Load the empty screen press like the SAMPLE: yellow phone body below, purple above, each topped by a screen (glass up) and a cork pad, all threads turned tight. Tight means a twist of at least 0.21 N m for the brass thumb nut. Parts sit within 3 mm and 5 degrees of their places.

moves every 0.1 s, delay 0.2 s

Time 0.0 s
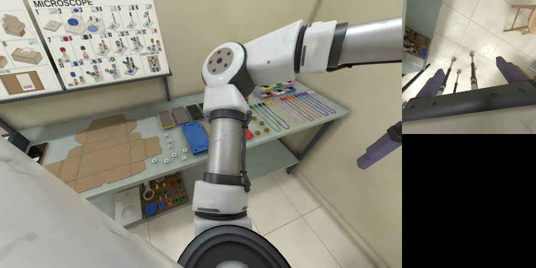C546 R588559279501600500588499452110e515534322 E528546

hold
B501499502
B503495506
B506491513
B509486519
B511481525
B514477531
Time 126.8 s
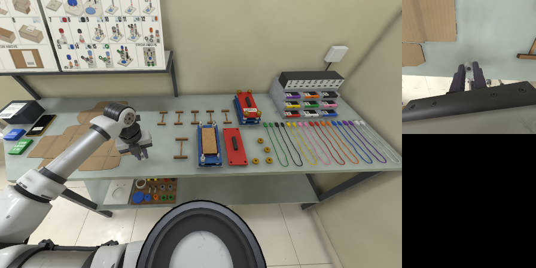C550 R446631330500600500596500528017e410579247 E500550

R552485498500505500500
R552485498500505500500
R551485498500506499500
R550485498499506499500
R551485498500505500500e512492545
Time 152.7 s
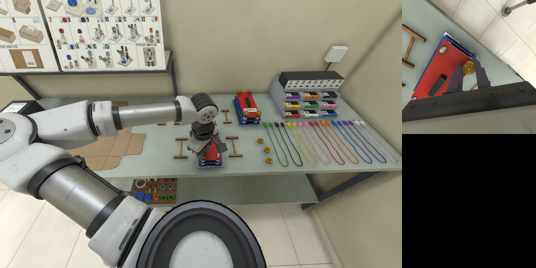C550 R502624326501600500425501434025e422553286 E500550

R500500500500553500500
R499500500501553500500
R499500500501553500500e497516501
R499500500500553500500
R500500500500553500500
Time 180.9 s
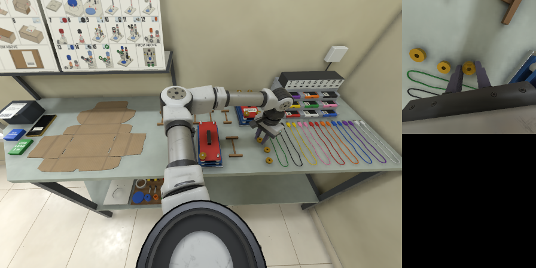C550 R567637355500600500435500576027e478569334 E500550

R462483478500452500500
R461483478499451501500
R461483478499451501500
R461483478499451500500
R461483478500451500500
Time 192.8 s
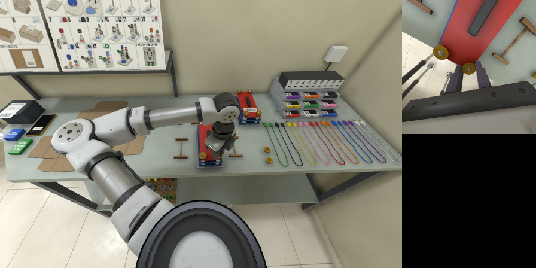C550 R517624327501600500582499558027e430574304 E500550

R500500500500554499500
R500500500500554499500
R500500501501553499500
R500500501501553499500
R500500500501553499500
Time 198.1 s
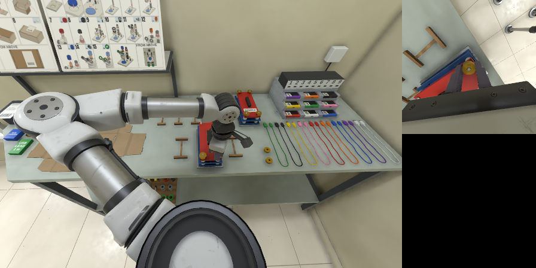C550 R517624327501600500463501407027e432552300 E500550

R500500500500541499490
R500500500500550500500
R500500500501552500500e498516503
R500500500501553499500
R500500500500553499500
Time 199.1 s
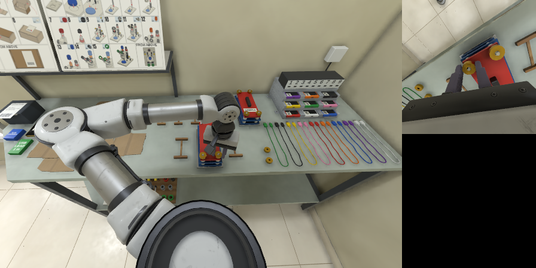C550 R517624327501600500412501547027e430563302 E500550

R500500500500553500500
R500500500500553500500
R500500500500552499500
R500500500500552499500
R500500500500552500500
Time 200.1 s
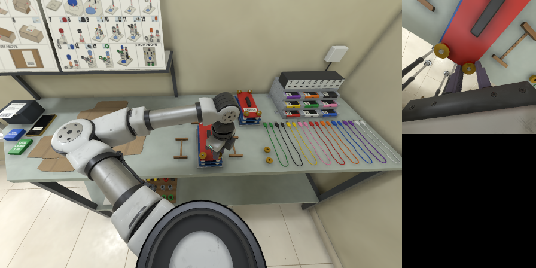C550 R517624327501600500577499564027e430573303 E500550

R500500500501552499500
R500500500500553499500
R500500500500553499500
R500500500501552499500
R500500500501552499500
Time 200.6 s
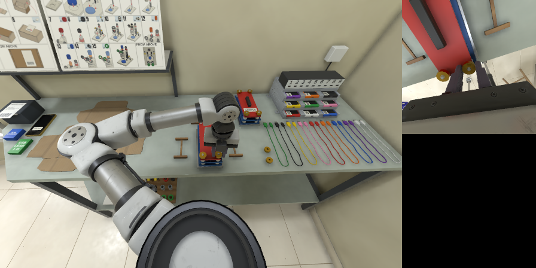C550 R517624327501600500596499471027e430577304 E500550

R500500500500553500500e500510501
R500500500500549500510
R500500500500531500508
R500500500500512500500
hold
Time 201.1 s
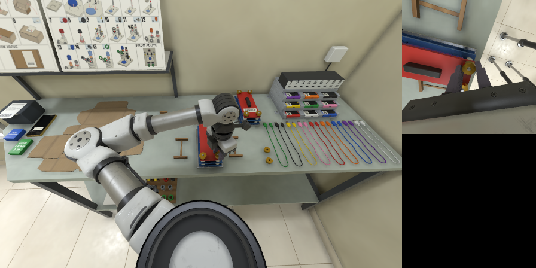C550 R517624327501600500542499409027e431581304 E500550

hold
hold
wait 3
R500500500500479500500
R500500500500457500500
R500500500500448500500
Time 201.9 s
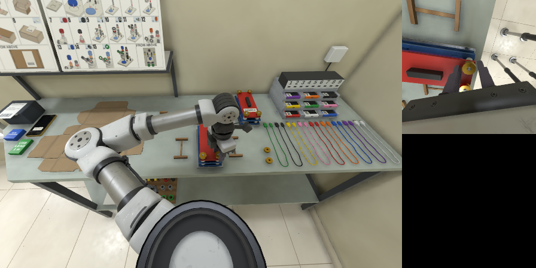C550 R517624327501600500543499410035e431581304 E500550

R500500500500448500500
R500500500499448500500
R500500500499447500500e500495500
R500500501500447500500
R500500500500448501500
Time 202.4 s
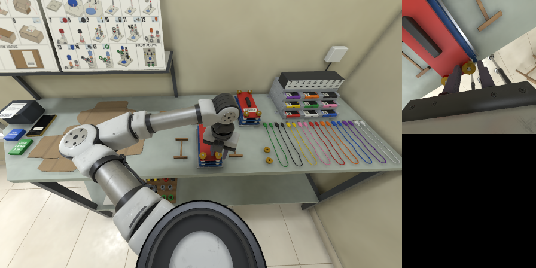C550 R517624327501600500599499484035e430577304 E500550

R500500500499448501500e500496501
R500500500499447500500
R500500500500447500500
R500500500500448500500
R500500500500448500500
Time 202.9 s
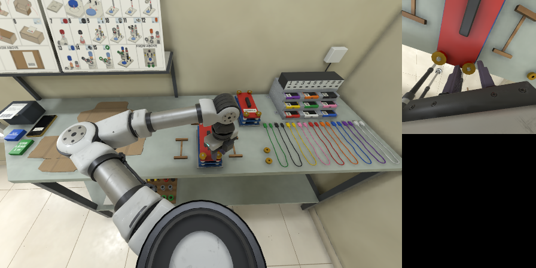C550 R517625327501600500568500573035e430574304 E500550

R500500500500447500500
R500500499499447500500
R500500500499448500500
R500500500500448501500
R500500500500448501500
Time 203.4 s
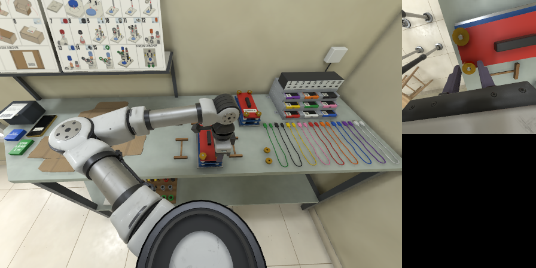C550 R517625327501600500477501597035e430569303 E500550

R500500500500448500500
R500500500500447500500
R499500500499447500500
R500500500499448500500e501492498
R500500500500448501500
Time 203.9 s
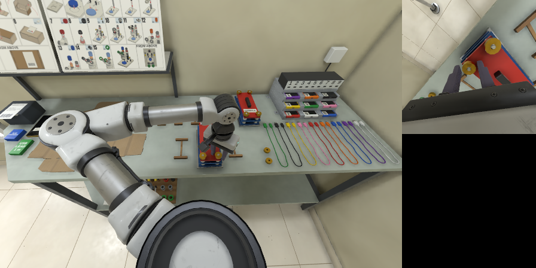C550 R517625327501600500406501535035e430563302 E500550

R500499500500448501500
R500499500500447500500e502490498
R500500500500447500500
R500501500500448500500
R500500500499451500500
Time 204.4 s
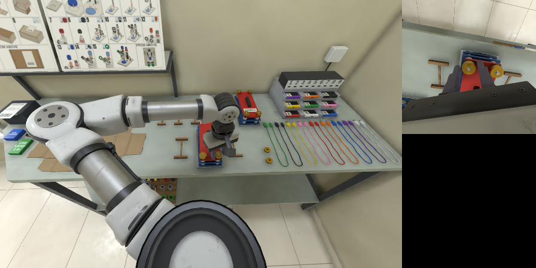C550 R517624327501600500419501441035e431557301 E500550

R500500500499469500500
hold
R500500500
R500500500500500500486
hold
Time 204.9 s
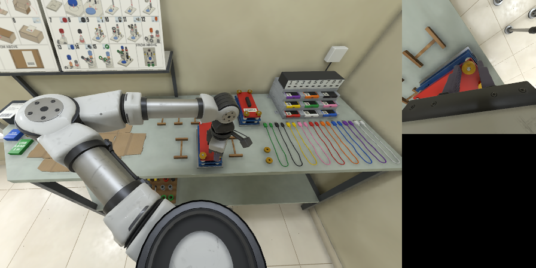C550 R517624327502600500463500407035e431553300 E500550

hold
hold
hold
hold
R500500500500504500500
R500500500500522500500
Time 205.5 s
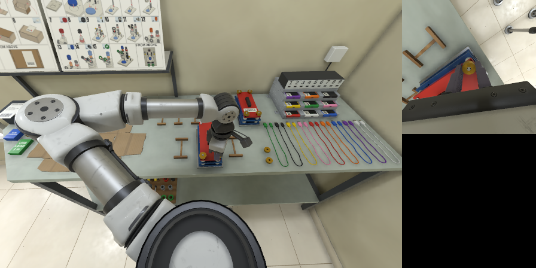C550 R517624327502600500463500407027e431553300 E500550

R500500500501541500490
R500500500501550500500e498515503
R500500499500552499500
R500500499500553499500
R500500499500553499500
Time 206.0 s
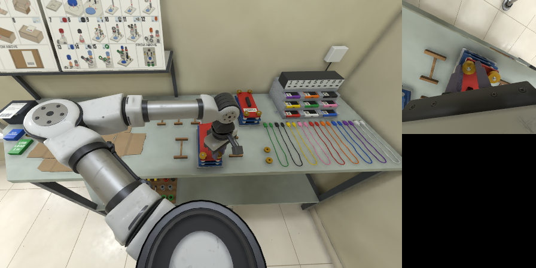C550 R517624327501600500412501453027e430558301 E500550

R500500499501553500500
R500500499501552499500
R500500499500552499500e498514501
R499500499500553500500
R499500499500553500500
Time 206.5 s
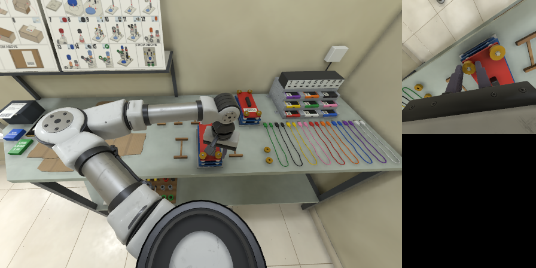C550 R517624327501600500412501547027e430565302 E500550

R499500500500552500500
R499500500500552500500
R499500500500552500500e499512501
R499500500500552500500
R499500500500552500500
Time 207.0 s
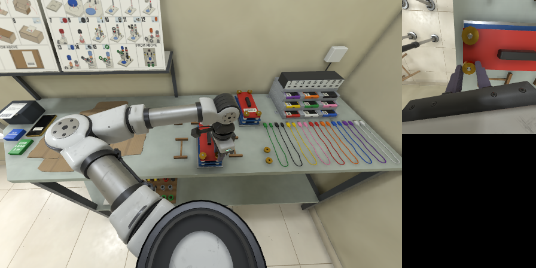C550 R517625327501600500490500600027e430570303 E500550

R499500500500553500500
R499500500500553500500
R499500500501552500500
R499500501501552499500e501511500
R500500501500552499500
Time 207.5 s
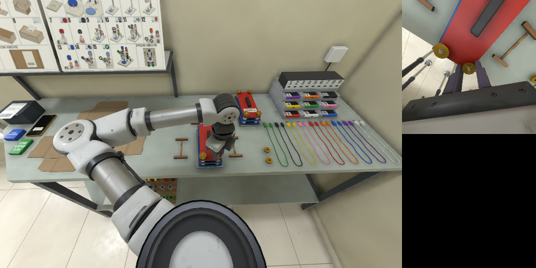C550 R517625327501600500577499563027e430574304 E500550

R500500501500552500500
R500500501501553500500
R500499501501553499500
R500499501501552499500
R500500501501552499500
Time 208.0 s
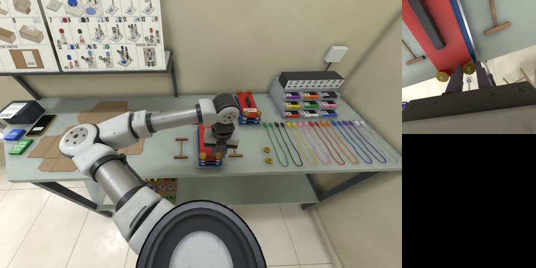C550 R517625327501600500596499471027e430578304 E500550

R500500501501553499500e501509500
R500500501501549499510
R501499501500531500508
R501499500500512500500
hold
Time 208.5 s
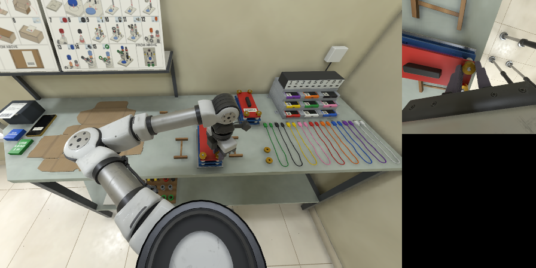C550 R517625327501600500541499409027e431581304 E500550

R500500500
hold
R500500500500500500500
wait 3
R500500500500478500500
R500500500500456500500
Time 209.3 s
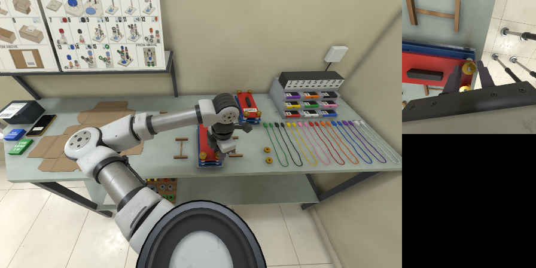C550 R517625327501600500539500408035e431581304 E500550

R500500500500448500500
R500500500499448500500e498498499
R500500500499448500500
R500500500500448500500
R500500500500448501500
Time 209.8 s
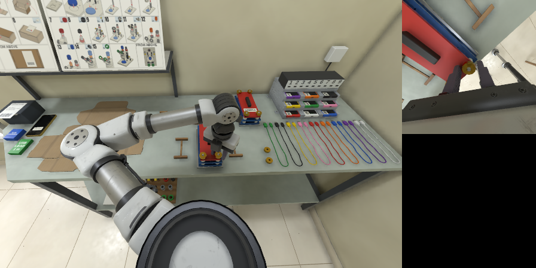C550 R517624327501600500594499465035e430578304 E500550

R500500500499447500500
R500500500499447500500e498497499
R499500500500448500500
R500501500500448500500
R500501500499447500500
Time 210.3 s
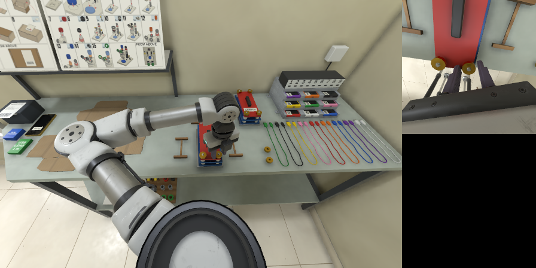C550 R517625327501600500581499558035e430575304 E500550

R500500500499447500500
R500500500500448501500
R500500500500448501500
R500500500500448500500
R499500500500447500500e499496498
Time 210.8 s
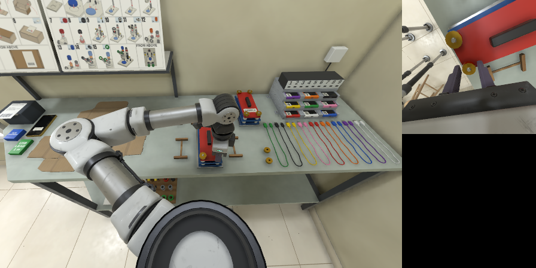C550 R517625327501600500497500600035e430570303 E500550

R500499500500447500500
R500499500500448500500
R500500500499448500500
R500501500499448500500
R500500500500447500500
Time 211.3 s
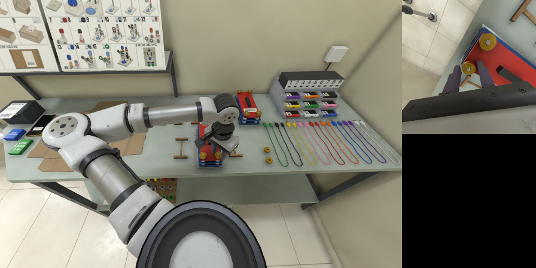C550 R517625327501600500415501553035e430565302 E500550

R500500500500447501500
R500500500499451501500
R500500500500470500500
R500500500500489500500
hold
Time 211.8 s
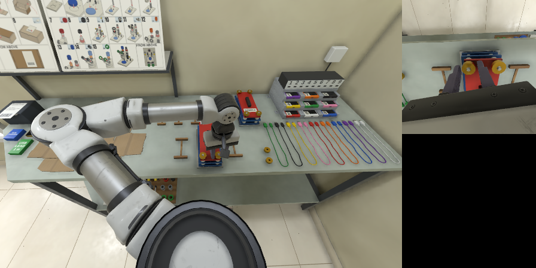C550 R517625327501600500407501464035e430559302 E500550

R500500500500500500480
hold
hold
hold
R500500499500504500500
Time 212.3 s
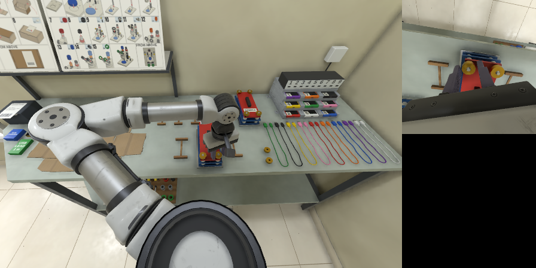C550 R517625327501600500408501460027e430559302 E500550

R500500499500524500500e498509501
R500500499500544500500
R500500499500554500500
R500500499500556499500
R499500499500556499500
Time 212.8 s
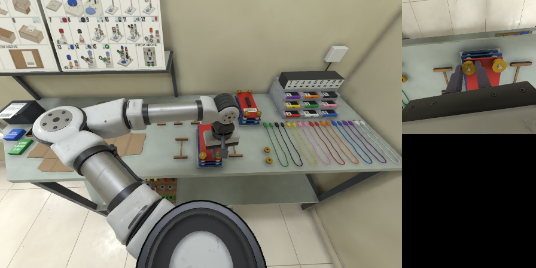C550 R517625327501600500400501503027e430563302 E500550

R499500500500557500500
R499500500500557500500e500512502
R500500500500556499500
R500500500500555499500
R500500500501556500500
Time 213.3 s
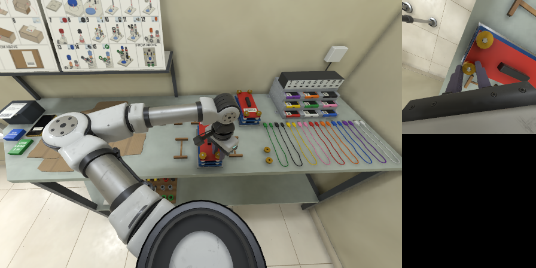C550 R517625327501600500453501588027e430569303 E500550

R500500500501556500500
R500500500500556500500e499511501
R500500500500555500500
R500500500500555499500
R500500500500556499500
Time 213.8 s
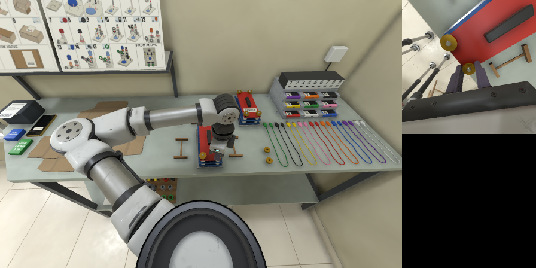C550 R517625327501600500552499585025e430573304 E500550

R500500500500554500500
R500500500500542500500
R500500500500530499500
R500500500500525499500
R500500500500522500500
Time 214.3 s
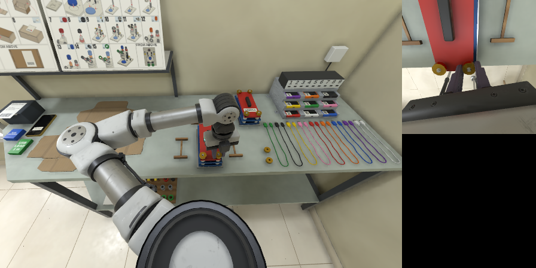C550 R517625327501600500599499512025e430576304 E500550

R500500500500514500500
hold
hold
R500500500500505499500
R500500500500510499500e499507499
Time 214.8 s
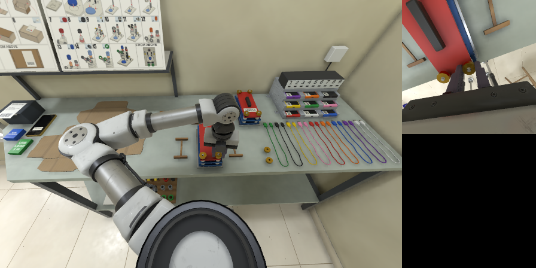C550 R517625327501600500599499486025e430577304 E500550

R500500500500513500500
R500500500500512500500
R500500500500508500500
hold
hold
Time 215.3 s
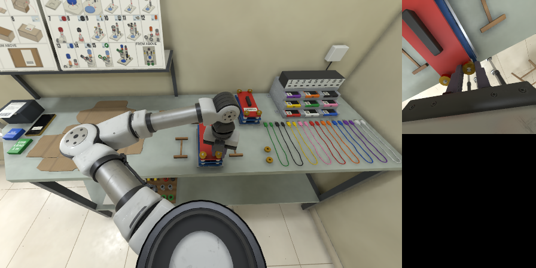C550 R517624327501600500595499470025e430578304 E500550

R500500500500501500510
R500500500500501500509
hold
hold
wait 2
R500498500
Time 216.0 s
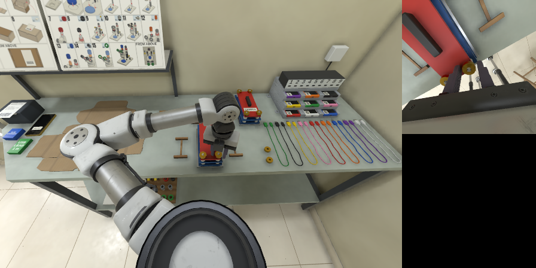C550 R517624327501600500595499469034e430578304 E500550

R501489500500499500500
R505480502500494500506
R520485507501478500500
R537496512501461500500
R547507514500452500500
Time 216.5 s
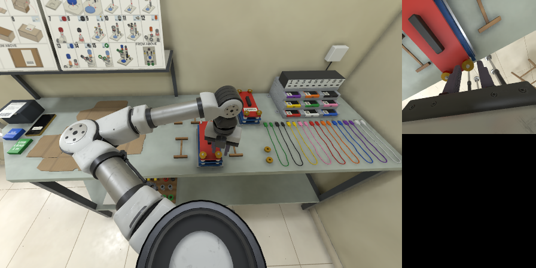C550 R521618328501600500599499483034e434573308 E500550

R549512515500449500500
R549514515500448500500
R550515515500448500500
R550516516500448500500
R549516516501448500500e548503522
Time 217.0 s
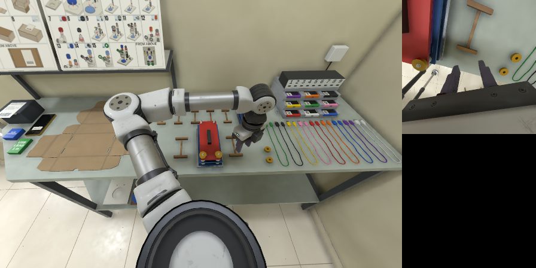C550 R548624336500600500572500569040e458568326 E500550

R548515515501449501500e549506519
R545514513501452500500
R536511511501462500500
R525508508500474500500
R513504504500486499500
